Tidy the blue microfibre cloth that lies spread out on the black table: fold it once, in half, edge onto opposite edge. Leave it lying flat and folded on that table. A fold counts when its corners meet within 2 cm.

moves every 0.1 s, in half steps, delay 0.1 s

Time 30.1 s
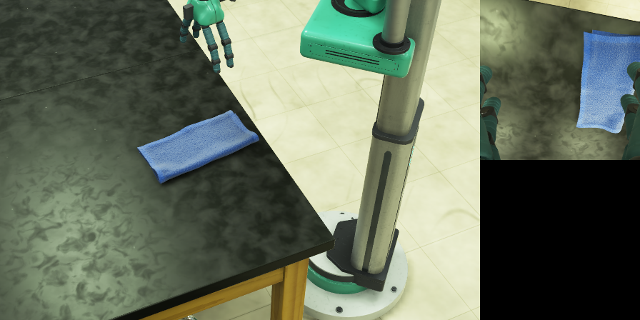C544 R480737593500600500557500418126t519426647i518574647m482574647r482426647e531626621

done
